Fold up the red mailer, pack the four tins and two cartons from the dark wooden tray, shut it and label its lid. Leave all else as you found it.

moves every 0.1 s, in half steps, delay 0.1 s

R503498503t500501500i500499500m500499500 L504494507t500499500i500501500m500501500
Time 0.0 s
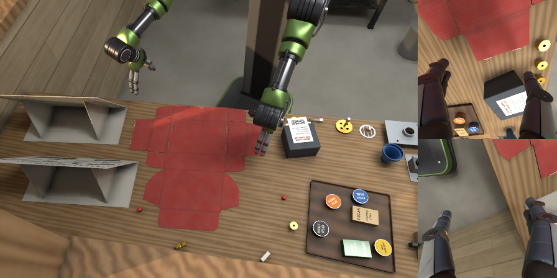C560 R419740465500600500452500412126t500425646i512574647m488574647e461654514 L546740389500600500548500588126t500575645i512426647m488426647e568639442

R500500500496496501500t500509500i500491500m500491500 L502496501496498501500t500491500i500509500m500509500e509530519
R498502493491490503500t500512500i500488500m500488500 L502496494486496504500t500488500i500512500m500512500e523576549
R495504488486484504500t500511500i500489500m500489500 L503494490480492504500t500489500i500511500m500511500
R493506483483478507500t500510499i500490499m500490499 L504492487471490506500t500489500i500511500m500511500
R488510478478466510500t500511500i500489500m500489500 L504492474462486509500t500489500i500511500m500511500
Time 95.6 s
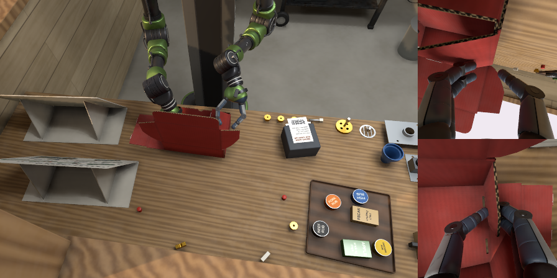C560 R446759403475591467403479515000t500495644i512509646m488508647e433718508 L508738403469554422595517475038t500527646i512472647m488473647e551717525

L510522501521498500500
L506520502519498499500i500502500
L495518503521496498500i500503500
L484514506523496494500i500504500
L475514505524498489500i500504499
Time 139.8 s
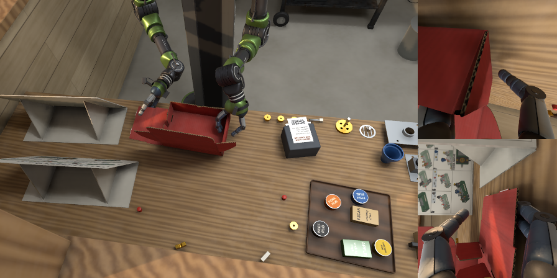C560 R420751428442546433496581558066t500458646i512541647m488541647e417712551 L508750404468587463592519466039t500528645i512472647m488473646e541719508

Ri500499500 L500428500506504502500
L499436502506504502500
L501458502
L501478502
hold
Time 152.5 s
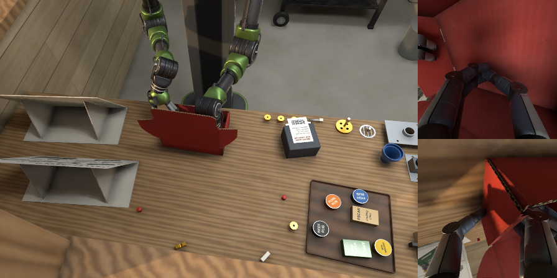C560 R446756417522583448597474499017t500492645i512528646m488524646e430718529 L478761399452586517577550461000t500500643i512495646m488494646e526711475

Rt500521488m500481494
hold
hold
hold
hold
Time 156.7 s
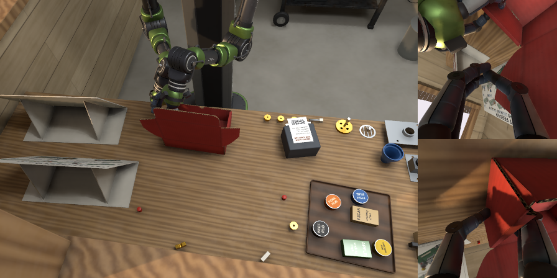C560 R446756418516587452598482499003t500498643i512520645m488518645e430719526 L441722407438579501530525408000t500501643i512498646m488497645e520712483

Ri500487496 L515570505500500487500t500487492
Rm500482493 L520560504500498487500t500486491i500514492m500513493
L514536502t500485491i500515492m500514493
L508516502
Lt500484490i500516491m500515492
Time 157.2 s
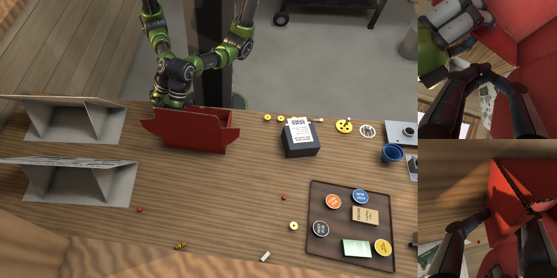C560 R446756418516587452598482499003t500498643i512520645m488518645e430719526 L444735407445584502531522408000t500500642i512498645m488498645e521713485

hold
hold
L509512505
L515526507i500516492
L513534506
L507530504
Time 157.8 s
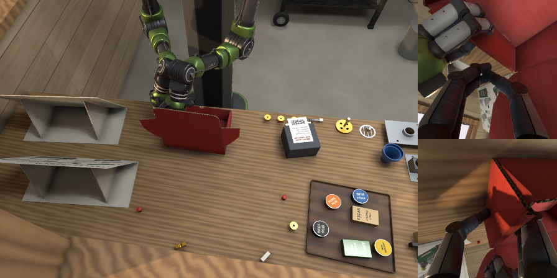C560 R446756418516587452598482499003t500498643i512520645m488518645e430719526 L445738408445584502531522408000t500500642i512499645m488498645e523714487

L501528502
L501530502501498498500
Rt500516491 L503528503
R500502500502500501500
Li500515493
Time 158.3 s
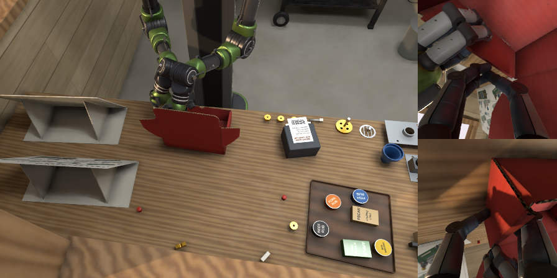C560 R446756418515586452598482499004t500498643i512520645m488518646e430718525 L445740408445583501532522408000t500500642i512499644m488498645e523714487

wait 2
Rt500512494i500490497m500485495
R499500502t500510495i500492497m500487495
Rt500508496i500493498m500489496
R500500500t500507497i500494498
Ri500495499m500490497
Rt500506498
Ri500496499m500491497
Rt500505498
hold
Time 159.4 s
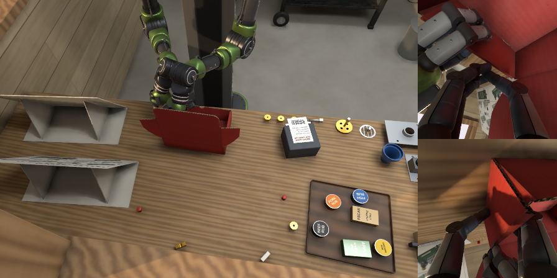C560 R446756418515587453598482499006t500497644i512522646m488520646e430719525 L445741408445583501532522408000t500499642i512498644m488498645e523714487

Rt500504498i500497499m500493498
R500500500t500501499i500499499m500498499
Rt500499500i500501500m500501500
Rt500498500i500502500m500502500
Rt500497500i500503500m500503500
Rt500496500i500504500m500504500
Rt500486501i500505500m500505500
Rt500486501i500502500m500502500
Rt500489501i500499500m500499500
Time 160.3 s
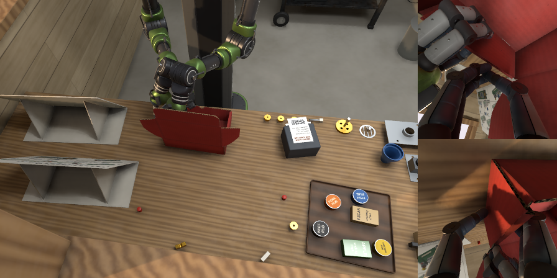C560 R446756418515587453598482499021t500488644i512527646m488525646e430719525 L445741408445583501532522408000t500499642i512499644m488498645e523714487

Ri500496500m500496500
Ri500494500m500495500
Ri500494500
Rt500499500
hold
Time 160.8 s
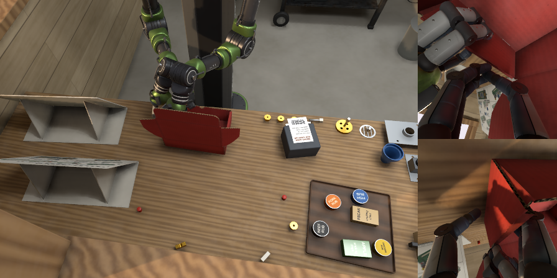C560 R446756418515587453598482499024t500480645i512522646m488521646e430719525 L445741408445583501532522408000t500499642i512499644m488498645e523714487

Ri500497500
Ri500497500m500498500
Ri500496500
Rt500500501
hold
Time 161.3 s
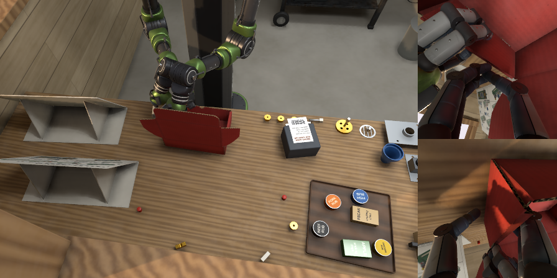C560 R446756418515587453598482499024t500479646i512521647m488520647e430719525 L445741408445583501532522408000t500499642i512499644m488498645e523714487

Ri500496499m500499500
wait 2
Rt500506500i500498500
hold
Rt500506500m500499500
Rt500506500i500498499m500499500
Rt500506500m500499500
Rt500506499
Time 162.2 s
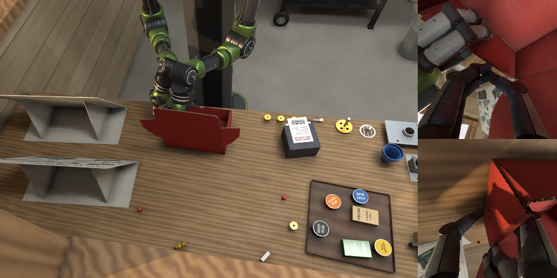C560 R446756418515587453598482499016t500487646i512521647m488520647e430719525 L445741408445583501532522408000t500499642i512499644m488498645e523714487

Rt500506500
Rt500502499i500496499m500497499
Rt500504497i500494498m500494498
Rt500507495i500491497m500492497
Rt500507496i500490497m500491497
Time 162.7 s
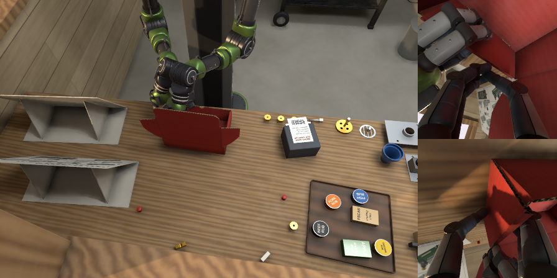C560 R446756418515587453598482499008t500495644i512520647m488519646e430719525 L445741408445583501532522408000t500499642i512499644m488498645e523714487

hold
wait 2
L503514503
L503502503
L504494501
L506488502
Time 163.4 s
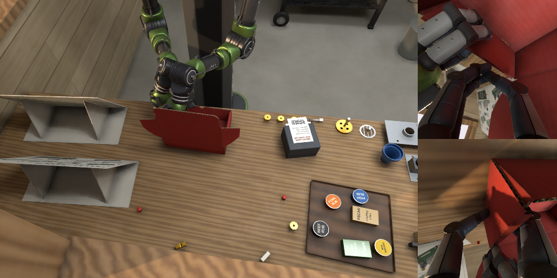C560 R446756418515587453598482499005t500496642i512519646m488518646e430719525 L445740408445584501532522408000t500499642i512499645m488498645e523714487

L510486503
L511490503i500516491
Ri500493498 L508500502
L504510501
L502518501i500515492
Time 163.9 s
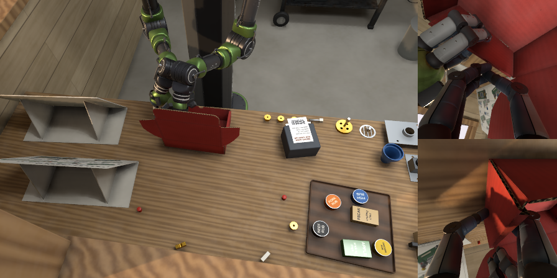C560 R446756418515587453598482499005t500496643i512518646m488517646e430719525 L447739408446584501532522408000t500499642i512499645m488498645e524714487

L502522501
L501526502
L499530502
hold
R502500501m500496499
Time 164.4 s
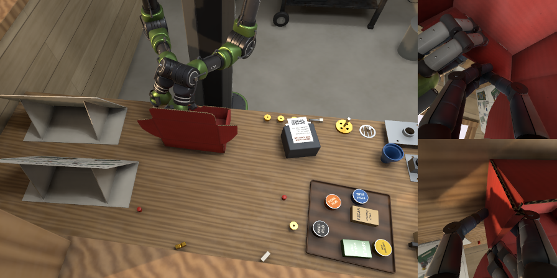C560 R446756418515587453598482499005t500495643i512518646m488516646e430718525 L447742407445584501532522408000t500498641i512501643m488498645e524714488

L499520504t500486492
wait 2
Rt500503499i500497499m500498499
R499498502t500501500i500499500m500500499
Rt500498500i500502500m500502500
Rt500497500i500503500m500503500
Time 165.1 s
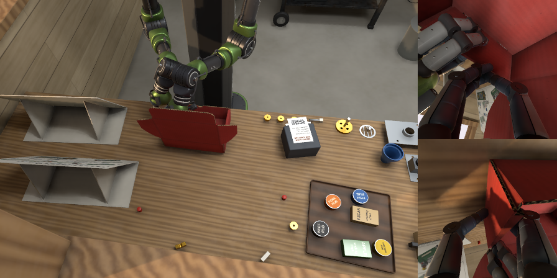C560 R446756418515587453598482499007t500494644i512519647m488517646e430719525 L447742407445583501532522408000t500498640i512501643m488498645e524714488

R500500500t500496500i500504500m500504501
Rt500490501i500504500m500504501
Rt500490501i500502500m500502500
Rt500491501i500499500m500499500
Rt500495501i500497500
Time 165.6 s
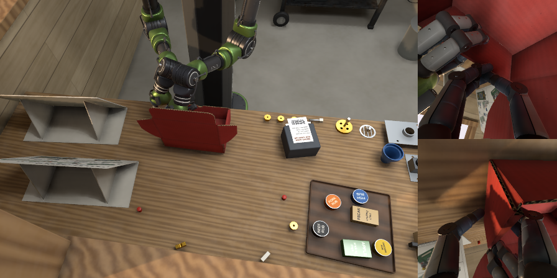C560 R446756418515587453598482499021t500483644i512523647m488521646e430719525 L447742407445583501532522408000t500498640i512501643m488498645e524714488

Rt500497501
L501512504
L501506504
L501498504
L498488506
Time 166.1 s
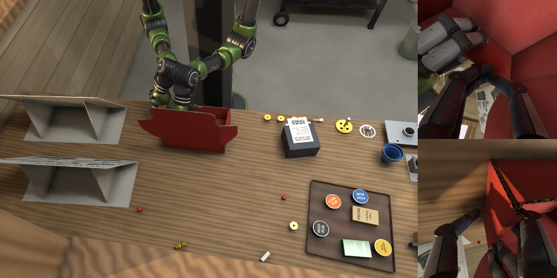C560 R446756418515587453598482499023t500480645i512520647m488520646e430719525 L447742407445584501532522408000t500498641i512501644m488498645e524714488

L498476506
L499466504t500487493i500511494m500512494
L501458502t500486492i500512493m500513493
L501456502t500485491i500513493m500514493
L502468501t500487492i500512494m500513493
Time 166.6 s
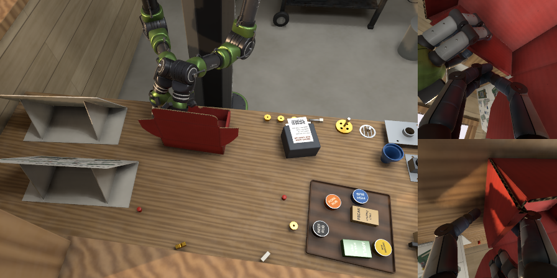C560 R446756418515587453598482499023t500480645i512520647m488520646e430719525 L447736408446584501532522408000t500499642i512501644m488499645e523714486

hold
Lm500512494
Lt500488493i500511494
hold
Lm500511494
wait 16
